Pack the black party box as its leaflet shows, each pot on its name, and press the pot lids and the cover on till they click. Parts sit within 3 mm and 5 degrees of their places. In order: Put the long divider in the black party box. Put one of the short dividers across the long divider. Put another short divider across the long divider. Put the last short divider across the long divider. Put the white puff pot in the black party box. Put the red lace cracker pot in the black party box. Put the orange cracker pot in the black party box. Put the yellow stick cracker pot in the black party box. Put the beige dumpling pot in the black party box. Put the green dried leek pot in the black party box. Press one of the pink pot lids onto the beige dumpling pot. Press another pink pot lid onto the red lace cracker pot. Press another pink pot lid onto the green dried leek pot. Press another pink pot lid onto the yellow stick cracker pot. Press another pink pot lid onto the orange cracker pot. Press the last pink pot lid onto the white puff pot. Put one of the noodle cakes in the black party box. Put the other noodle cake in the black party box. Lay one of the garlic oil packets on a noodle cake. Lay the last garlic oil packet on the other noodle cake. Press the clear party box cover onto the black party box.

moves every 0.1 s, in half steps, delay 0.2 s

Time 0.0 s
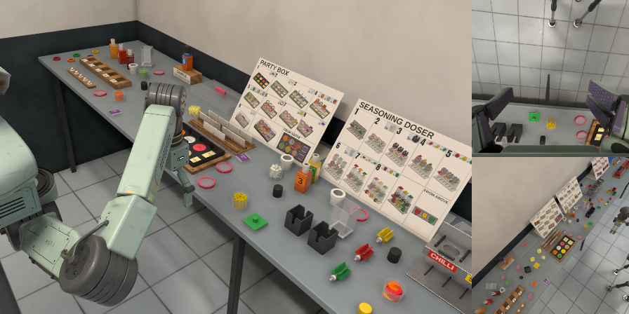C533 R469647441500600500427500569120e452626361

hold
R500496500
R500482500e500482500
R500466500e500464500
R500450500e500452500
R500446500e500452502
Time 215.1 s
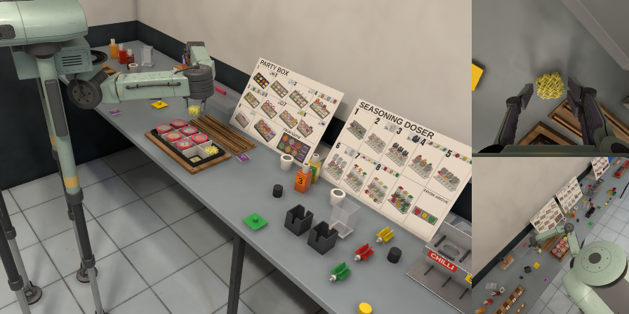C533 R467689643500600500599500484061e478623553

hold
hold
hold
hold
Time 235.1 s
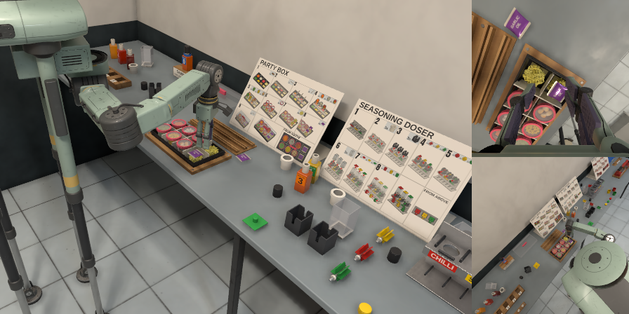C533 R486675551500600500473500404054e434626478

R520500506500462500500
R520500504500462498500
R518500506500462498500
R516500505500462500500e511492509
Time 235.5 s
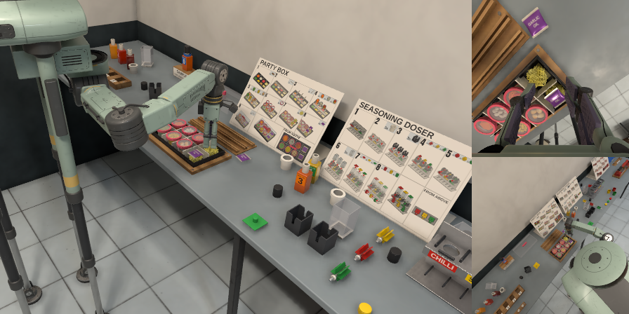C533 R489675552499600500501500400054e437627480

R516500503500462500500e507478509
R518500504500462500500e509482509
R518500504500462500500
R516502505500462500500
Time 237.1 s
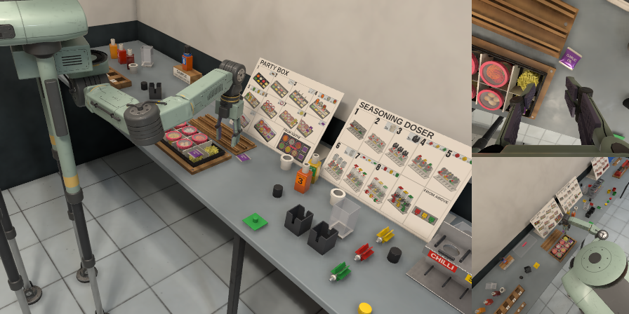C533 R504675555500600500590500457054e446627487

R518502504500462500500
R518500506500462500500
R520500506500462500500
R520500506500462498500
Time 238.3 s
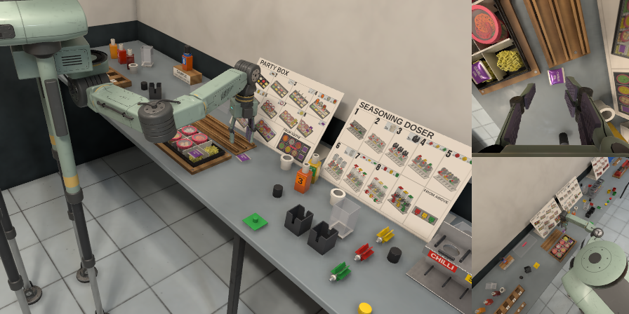C533 R516675558500600500593500538054e454629494

R508500501500488500500
R506500501
R504500500500498500500
hold
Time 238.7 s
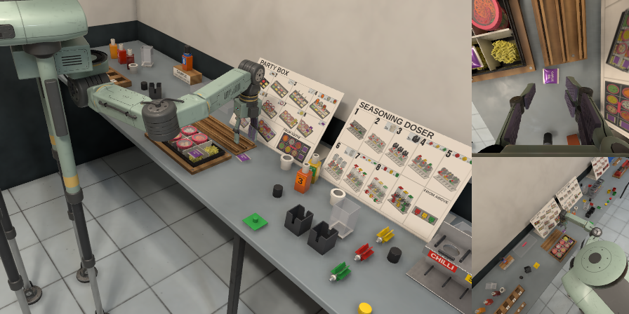C533 R519675559500600500586500551054e456629496

hold
R498518502
R498536500
R498554500
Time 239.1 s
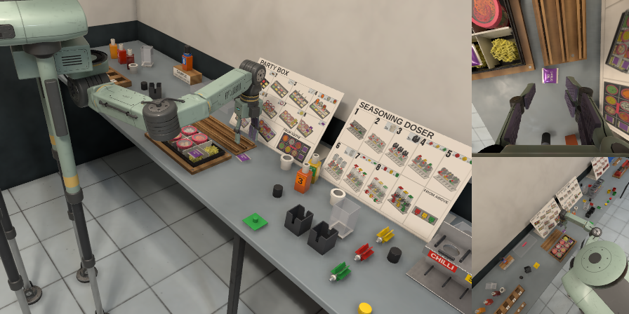C533 R520675559500600500585500552054e456629497

R500560500e498538496
R500558500500500498500
R500550500
R500536500
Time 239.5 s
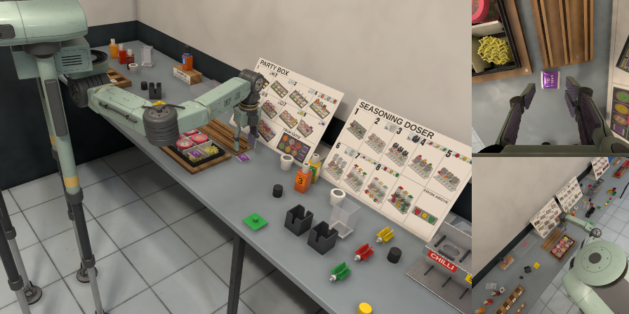C533 R520685560500600500585500552054e456634496

R500526500
R500514500
R500504500
hold
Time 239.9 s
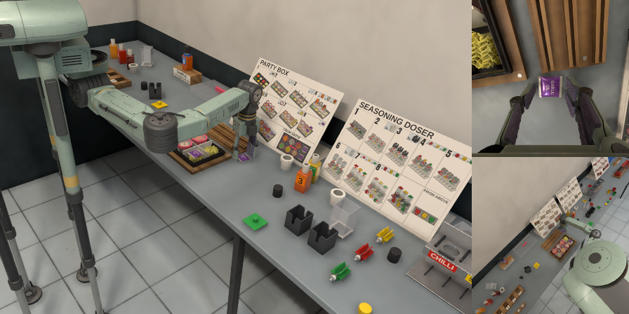C533 R520694560500600500585500552054e456639496

hold
R500500500500500500483
hold
hold
hold
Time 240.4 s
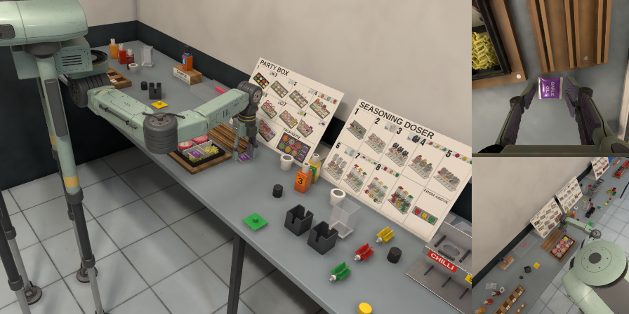C533 R520694560501600500585499552053e456639496

hold
hold
hold
R500500500500500500496
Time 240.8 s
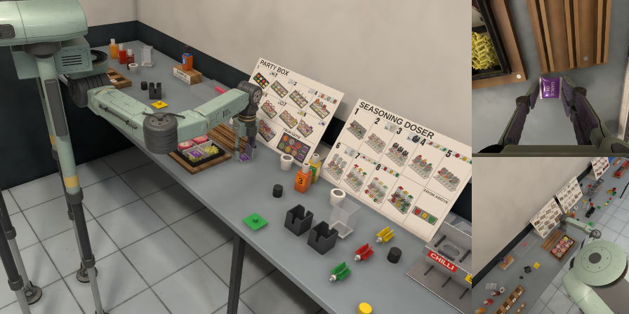C533 R519694560501600500585499552040e456639496

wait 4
R500480500
R500458500
R500432500
R492420499
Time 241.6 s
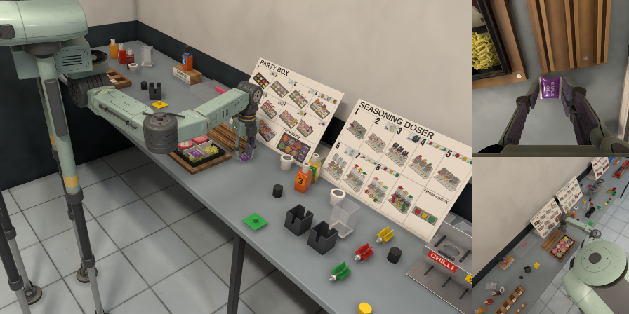C533 R519693560500600500585500552040e456638496

R466424501500494502500
R432442500498490502500e468444473
R410466500498486500500e457456462
R401486501500484502500e455482460
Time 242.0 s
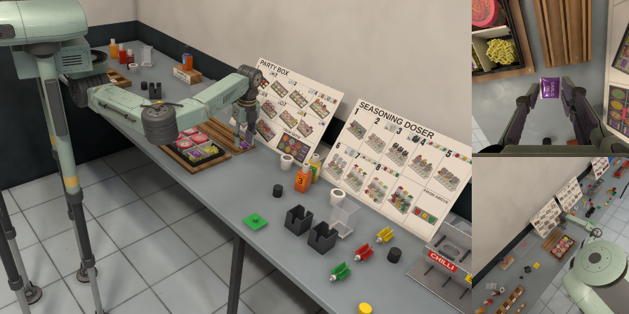C533 R517678560501600500585499553040e455631495

R405506502502484502500e457502462
R416520500502486502500
R442526501500490502500
R466528501
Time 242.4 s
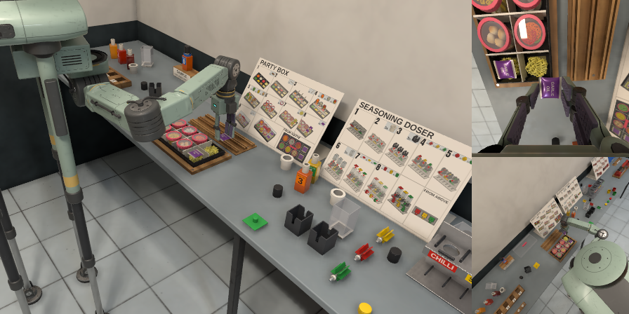C533 R498674560502600499578499562040e446625487

R486524501500498502500
R496516502
hold
hold
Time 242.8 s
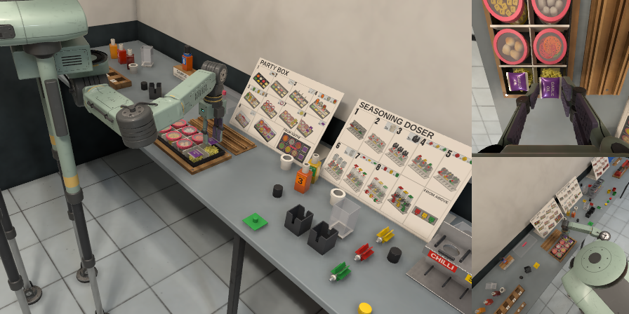C533 R489679560501600499575500566040e442627483

hold
R500508500
R500514500
R498516500500498502500
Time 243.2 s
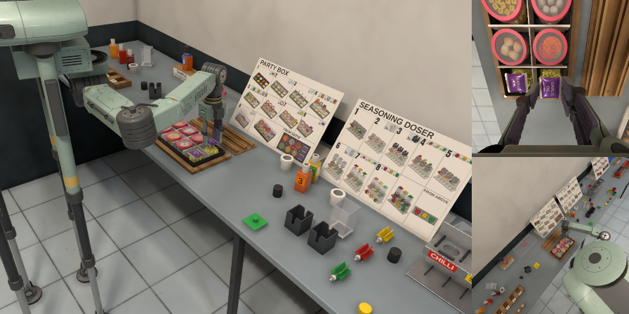C533 R489680560501600500575500566040e442628483

R500512500
R500506500500500500500
hold
hold
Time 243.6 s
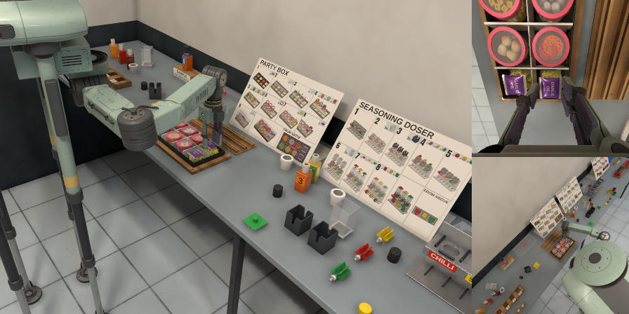C533 R489683560500600499575501566040e442629483

hold
R500502500
R500506502
R500508502
R500508500
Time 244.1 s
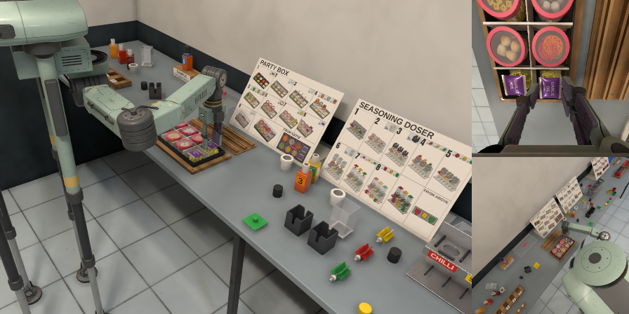C533 R489683560500600499575500566040e442629483

R500508500
R500510500
R500508500
hold
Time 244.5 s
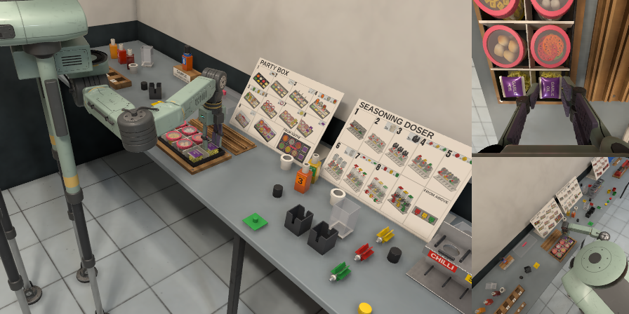C533 R489685560500600499575500566040e442630483

hold
R500500500502500500510
R500500500502500500504
R500500500500500500500
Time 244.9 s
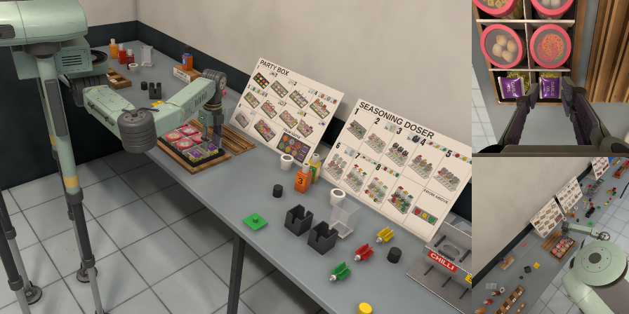C533 R489685560500600500575500566040e442631483

hold
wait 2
R500496500
R500494500
R500488500
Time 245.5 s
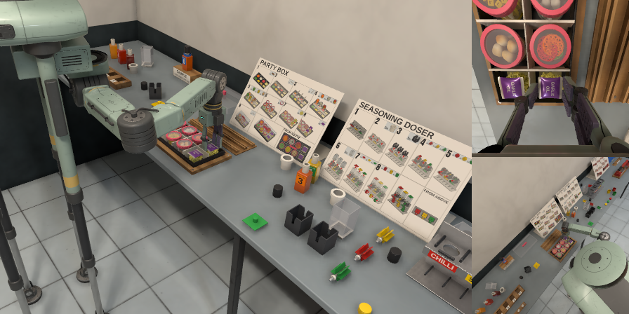C533 R489686560500600500575500566044e442631483

R500484500
R500476502
R501470508500500500484
R503462538
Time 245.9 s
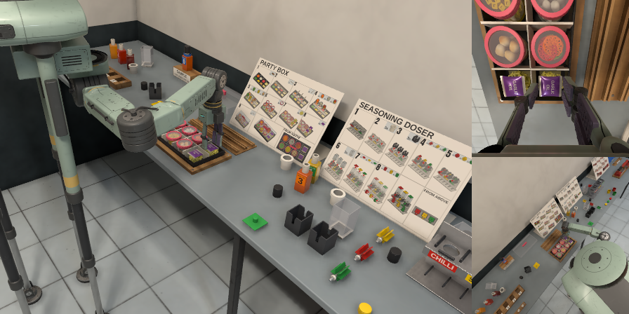C533 R489683560500600500575500566044e442630483

R503462575
R505474603
R506490611
R506500615
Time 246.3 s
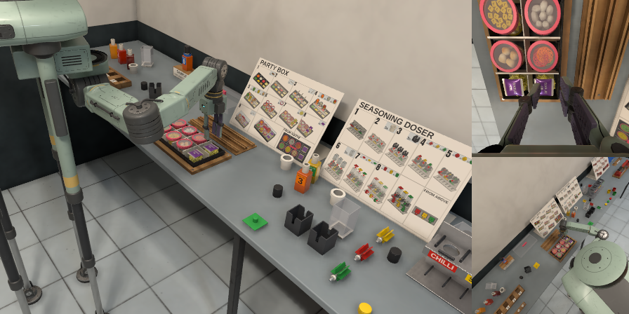C533 R489676568500600500575500566030e448625488

R504502617
R504500617
R506500615
R506500617
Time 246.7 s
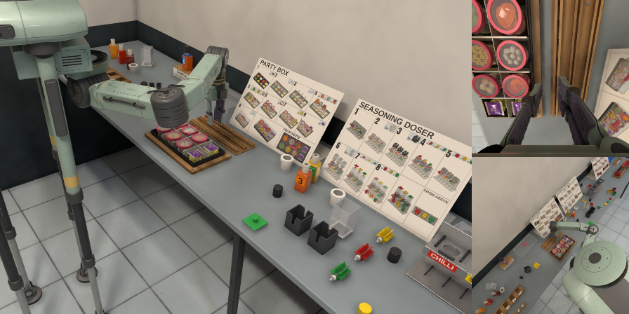C533 R490675592500600499575501566028e463622506

R506502615
R504502617
R506500615
R506500617
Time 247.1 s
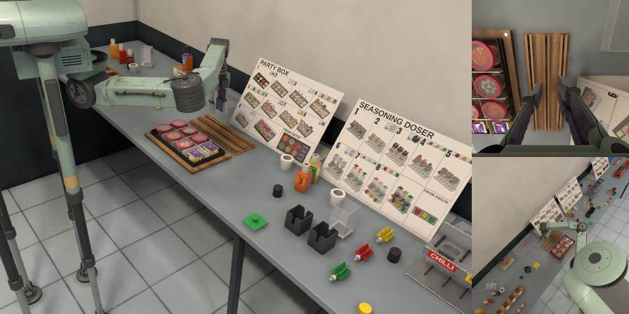C533 R491675616500600499575501566028e473620528

R506502615
R506502615
R506500615
R508500617
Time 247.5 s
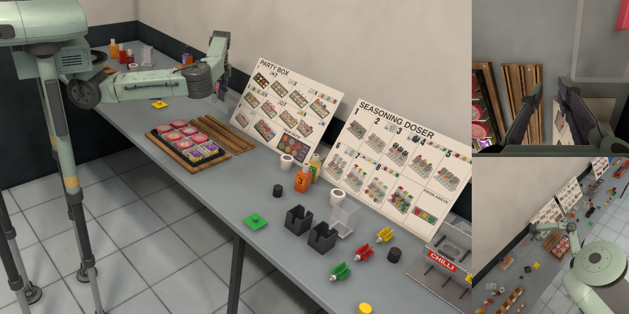C533 R492675640499600499575501566028e477620552

R508502615
R506502611
R505502605
R505502581
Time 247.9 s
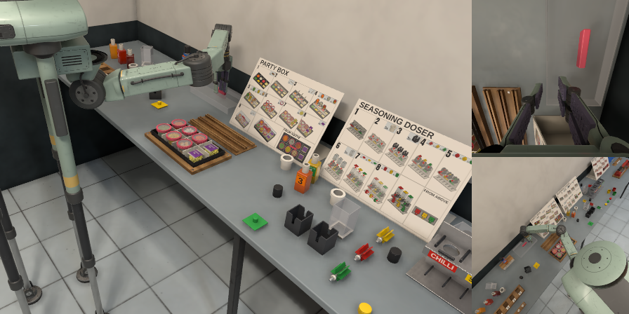C533 R493675664499600499575501566028e475621576

R505502557
R505500533
R504500520
hold
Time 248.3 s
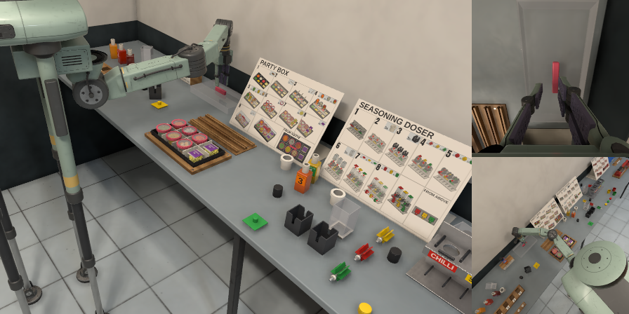C533 R494675682499600499575501566028e468622596

hold
hold
hold
R500514498
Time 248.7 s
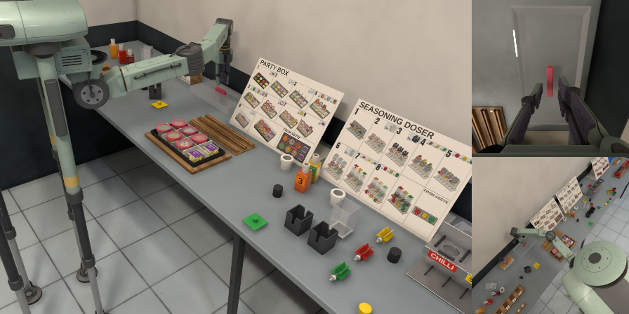C533 R494675684500600500575500566028e466622599

R500530498500502500500
R500542498
R500538498
R500534498
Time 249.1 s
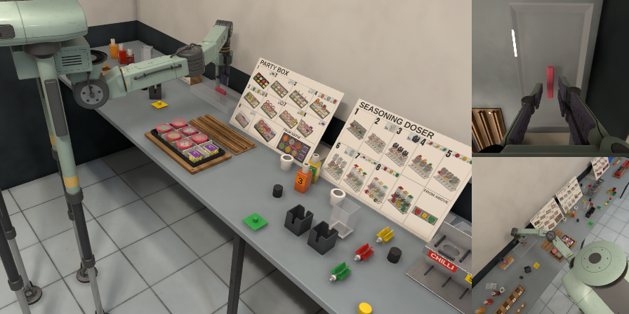C533 R494678684500600500575500566028e467623598

R500526500
R500514500
R500504500
hold
